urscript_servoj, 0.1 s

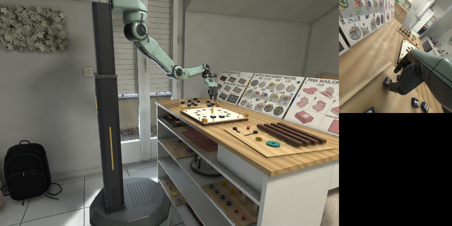R joints -20 46 53 -38 -112 105, 714 91 68, 1 -3 -100, -9 -100 3, 21, tips 20 28 148, 20 84 150, 8 52 89, -13 48 79. Torso joints 670. Base. Camera -206 -1314 371, 35 90 -25, 93 -36 0
servoj([-0.3414, 0.8022, 0.9221, -0.6592, -1.9480, 1.8317])
rq_move(208)
set_thumb([0.020, 0.028, 0.148])
set_index([0.020, 0.084, 0.150])
set_middle([0.008, 0.052, 0.089])
set_ring([-0.013, 0.048, 0.079])
set_torso([0.670])
set_base([0.000, 0.000, 0.0000])

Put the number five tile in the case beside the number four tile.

servoj([-0.3356, 0.8171, 0.8817, -0.6239, -1.9250, 1.8432])
set_middle([0.008, 0.052, 0.090])
set_ring([-0.013, 0.048, 0.080])
set_base([0.000, 0.000, -0.0003])
